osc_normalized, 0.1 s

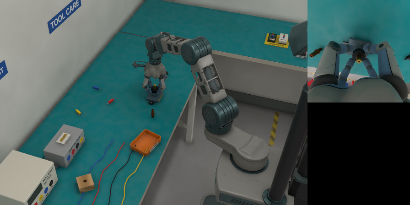R 580 -303 60, 0 1 -100, -52 -85 0, 44, tips 0 -31 157, 31 0 158, 0 32 157, -32 0 157. Camera 82 1128 1275, 25 -71 -65, -94 -33 0

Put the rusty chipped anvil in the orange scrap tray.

[0.000, 0.000, 0.000, 0.000, 0.000, 0.000, 0.41, 0.000, 0.000, 0.000, 0.000, 0.000, 0.000, 0.000, 0.000, 0.000, 0.000, 0.000, 0.000]
